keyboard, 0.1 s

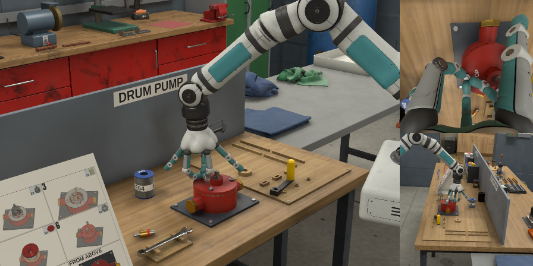R 2 696 1508, 8 100 1, -18 2 -98, 13, tips 0 -14 133, 105 -34 136, 7 12 133, -8 12 133, -110 -36 132. Base. Camera 1613, 0 35 94, 100 1 0

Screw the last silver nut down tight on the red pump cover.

> index 3 -1 -3 middle -1 -1 -1
